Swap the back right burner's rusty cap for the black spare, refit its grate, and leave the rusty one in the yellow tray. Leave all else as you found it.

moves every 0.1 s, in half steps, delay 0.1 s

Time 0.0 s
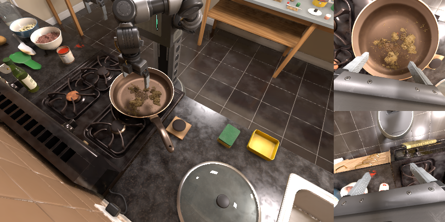C558 R409634492500600500584500446110e367570539 L470647385500600501584501446110e521576423

hold
R499502496500508500500e504496502 L500500500500508500500
R499504487499520501500e511490503 L499500499499520501500
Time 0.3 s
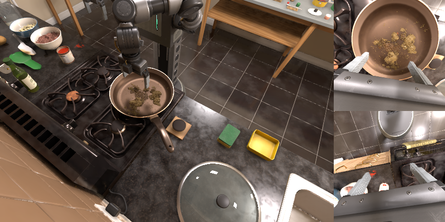C558 R409634492500600500584500446110e367570539 L470647385500600501584501446110e521576423

R498508472496544501500e522480506 L499498499496544501500
R497514456494570503500e535470506 L497496497494572503495
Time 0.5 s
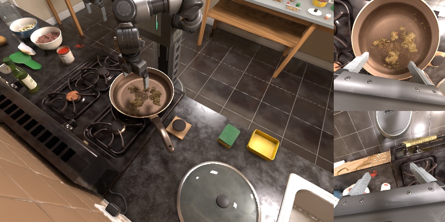C558 R409635490500600499579500438110e368569539 L469647385499600500579501439110e521576423

R497518440490594501500e536476489 L496496496491596503500
R494520429487608501500e531486471 L495494494489612502500e521486508
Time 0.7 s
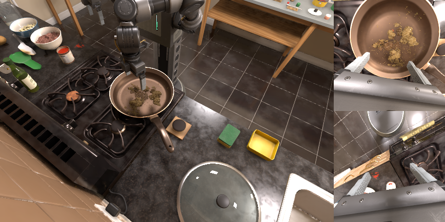C558 R409637483498600497551498414110e374565539 L469646384497600497551499414105e522573425

R492526418485610498500e523498457 L493496495484618501500e524494499
R491530408483606497500e518508443 L492494494482618498494e526500495
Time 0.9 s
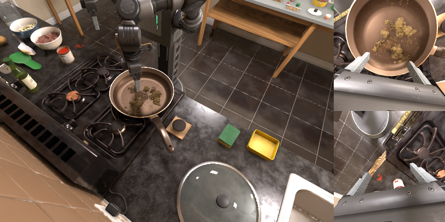C558 R408638478497600494524495403110e375565537 L469646384495600495522496403105e523573425

R493534395480602494500e511522430 L490494493479616498500e524500497
R492536385478594491500 L490492493477612496496e528500495
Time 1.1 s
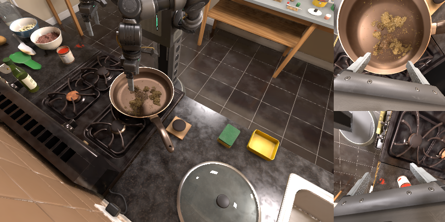C558 R407642468495599490488489401110e377565531 L468645383493599490480489403099e526573425

R490538375476588489500 L490492493473608495500e532506490
R491540369474586486500 L489492491472606493496e532506490
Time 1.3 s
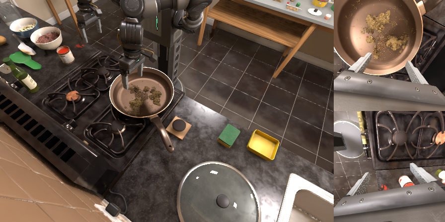C558 R407645456494599484457483411110e378568523 L467644382489598485445482419095e529573425

R491542367472584482500 L488492490469606490500e530504494
R491542367472584479500 L488490492466606490496e531506493
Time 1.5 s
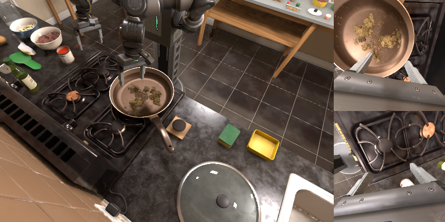C558 R406650440494597476427479435110e380575511 L465644381484596479414476455091e533573423

R491542367473582474500 L486490494464604487500e533506494
R494540367473578471500 L488490492461600484496e532510490
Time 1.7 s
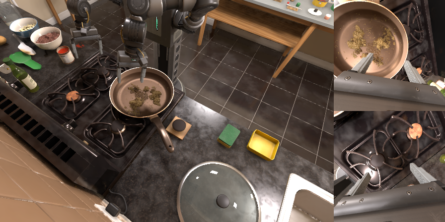C558 R405655426494595470410482461110e382581503 L464643380479594473403476492087e537574423

R493542370474566472500 L486488491458596484500
R492544374477550475500 L486488491458588484497
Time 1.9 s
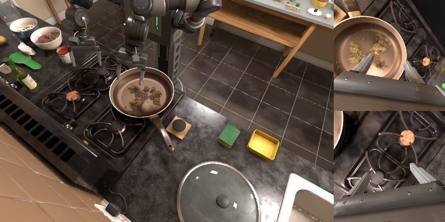C558 R404659413495593463402489486110e383588495 L462641380474591468406483528083e539575422

R493540389479532481500 L488488492462572489500
R495532412484518485500 L489490494469552493500
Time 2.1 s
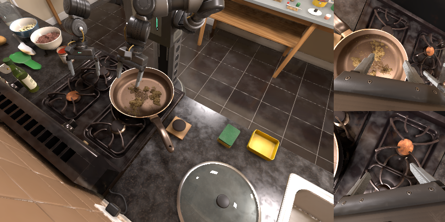C558 R404662404497591459400495497110e384592492 L461641379470588464414491550080e541575422

R498520445488508492500 L492494497479530498500e520510492
R498512472 L496496498489514500500e513514488
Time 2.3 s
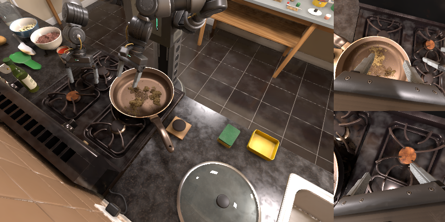C558 R403666395499589454400500502110e387599486 L460640378465585460424499565080e544575422

R499504490 L499498501
L500498500500502500500
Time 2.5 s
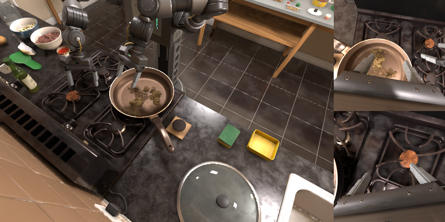C558 R403666394499588453400500503110e387600486 L460639378464584459425500566080e545576421

hold
hold
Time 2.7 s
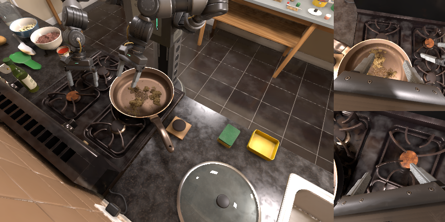C558 R403666394499588453400500502110e387600486 L460639378464584460426500567080e545577421

hold
R500508494
R499518487
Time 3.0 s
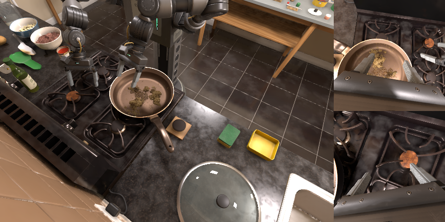C558 R403666393499588453400500502110e387600485 L460639378464584460425500567080e545577421

R502530479
R502538473501498499500
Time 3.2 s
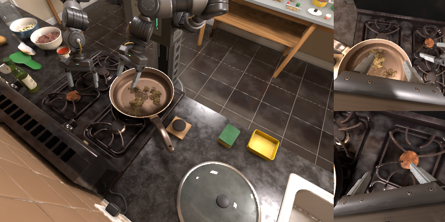C558 R403668392499588453400500502110e388601485 L460639378464584460425500567080e545577421

R502538476
R498530483
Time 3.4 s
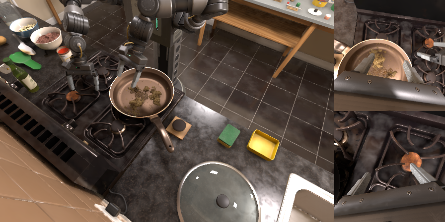C558 R404672389500589454400500502110e390606481 L460639378464584460425500567080e545577421

R497516491
R499506496
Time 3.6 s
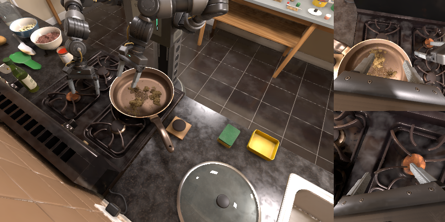C558 R403675388500589454400500502110e391607480 L460639378464584460425500567080e545577421

hold
hold
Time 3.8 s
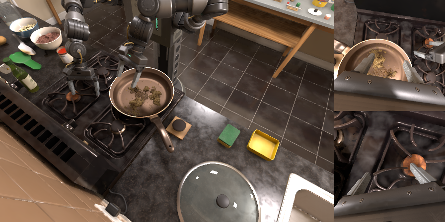C558 R403676387500589454400500502110e391608480 L460639378464584460425500567080e545577421

R500500500500500500470
hold
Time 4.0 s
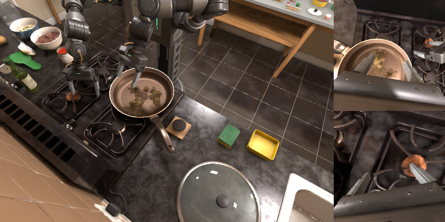C558 R403676387500589454400500501110e391608480 L460639378464584460425500567080e545577421

hold
R501500501
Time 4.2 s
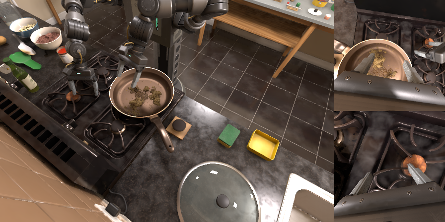C558 R403676387500589454400500502095e391608480 L460639378464584460425500567080e545577421

hold
hold
hold
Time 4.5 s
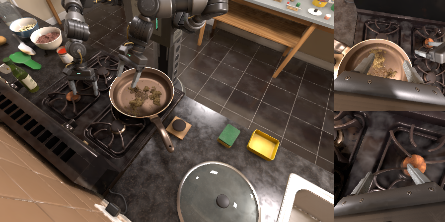C558 R403676387500589454400500502095e391608480 L460639378464584460425500567080e545577421

hold
R501490501
R500478500
R500454497
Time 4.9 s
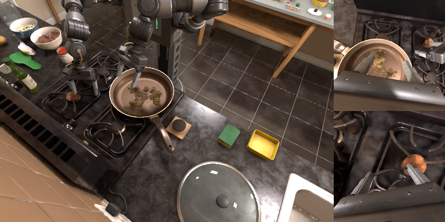C558 R404675387500589454400501501095e391608480 L460639378464584460425500567080e545577421

R499436501
R502422511497500506500
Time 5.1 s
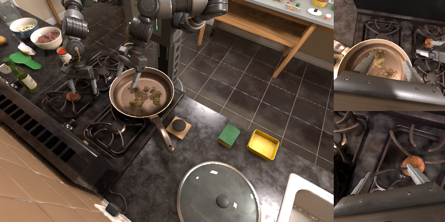C558 R403671387501589454400502501095e392606480 L460640378464584460425500567080e545577421

R505424523 L500498503
R514442547 L488502505
